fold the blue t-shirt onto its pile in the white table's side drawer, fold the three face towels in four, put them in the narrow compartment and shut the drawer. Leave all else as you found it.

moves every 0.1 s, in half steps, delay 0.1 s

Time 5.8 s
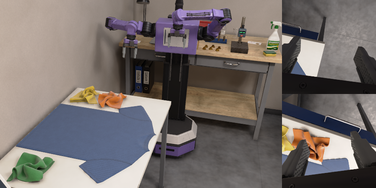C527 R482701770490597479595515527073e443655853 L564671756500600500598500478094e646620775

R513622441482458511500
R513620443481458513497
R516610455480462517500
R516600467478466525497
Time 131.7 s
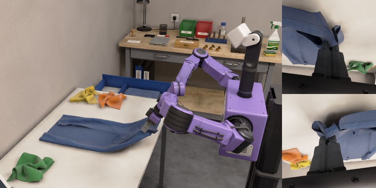C527 R523717609453587518472505404004e589655672 L507717571451586510472495404004e536646485

R555424483491502468500 L555424485489498467500e521466492
R560426482491502468500 L560426482489498467500e521468492
R562428481491502468500 L562428481489498467500e523468494
R562428481491502466500 L564428482491498468500e525466495
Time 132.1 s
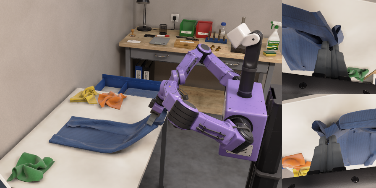C527 R531705607468594514472505404004e592648671 L515705569466594505472495404004e539641483

R560430480491502468500 L562432481491498468500e523468499
R544448486493502475500 L546448487492498477500
R528468492
hold
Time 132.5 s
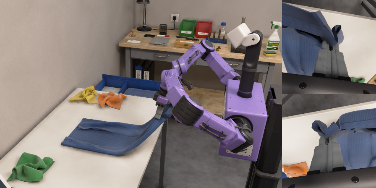C527 R539696604482598510472505404004e594643669 L523696567479598501472495404004e542637483

hold
hold
hold
hold
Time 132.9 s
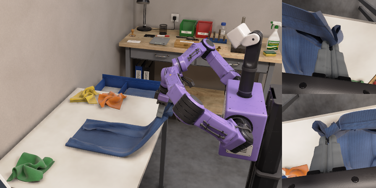C527 R540695604485598509472505404004e595642669 L524695566481598500472494404004e543636483

hold
hold
hold
hold
hold
hold
R500500500
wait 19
B503500501
B511500501
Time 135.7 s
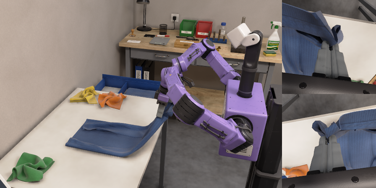C527 R540695604485598509472505404004e594642669 L524695566481598500472494404004e542636483

B522500500
B534500500
B545500500
B555500500
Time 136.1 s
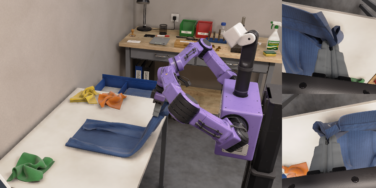C527 R534694605484598510472505404004e587642671 L518694568481598500472494404004e535636485

B562500500
B567500500
B571500500
B573500500
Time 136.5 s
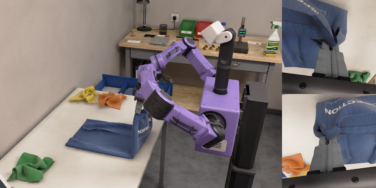C527 R507695613485598509472505404004e558642679 L491695576481598500472494404004e506636494

B573500500
B570500500
B566500500
B559500500
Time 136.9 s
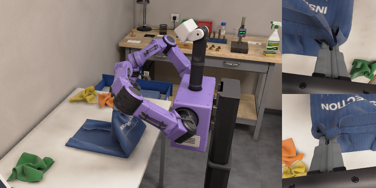C527 R479695621485598509472505404004e531642687 L463695584482598500472494404004e479636501

B551500500
B541500500
B531500500
B519500500
